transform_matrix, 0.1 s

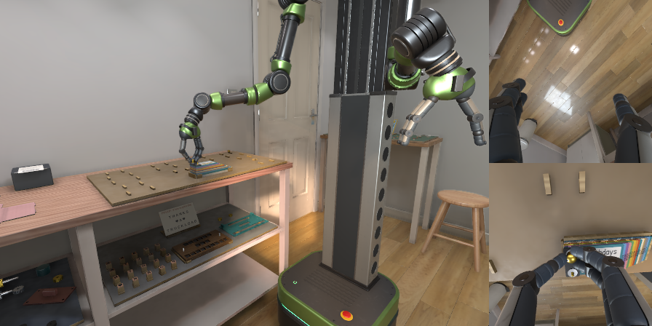R 527 -394 88, -2 1 -100, -100 -4 2, 5, tips 0 -13 146, 12 8 146, -12 10 146. L 321 391 213, 0 0 -100, -58 82 0, 126, tips 0 75 145, 12 -74 147, -12 -74 147. Base. Camera 1018 530 295, -63 -75 -22, -76 65 -3
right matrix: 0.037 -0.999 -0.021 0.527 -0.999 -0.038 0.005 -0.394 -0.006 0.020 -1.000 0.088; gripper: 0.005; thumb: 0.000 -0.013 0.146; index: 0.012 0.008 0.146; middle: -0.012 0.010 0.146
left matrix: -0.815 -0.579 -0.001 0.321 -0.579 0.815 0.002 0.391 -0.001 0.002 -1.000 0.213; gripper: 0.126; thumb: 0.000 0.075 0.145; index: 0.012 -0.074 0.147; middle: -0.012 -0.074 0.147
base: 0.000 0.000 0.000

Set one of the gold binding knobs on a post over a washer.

right matrix: -0.239 -0.971 0.004 0.528 -0.971 0.239 -0.001 -0.394 0.000 -0.004 -1.000 0.088; gripper: 0.000; thumb: 0.000 -0.004 0.142; index: 0.012 0.001 0.143; middle: -0.012 0.003 0.143
left matrix: -0.815 -0.579 0.000 0.321 -0.579 0.815 0.002 0.391 -0.001 0.002 -1.000 0.213
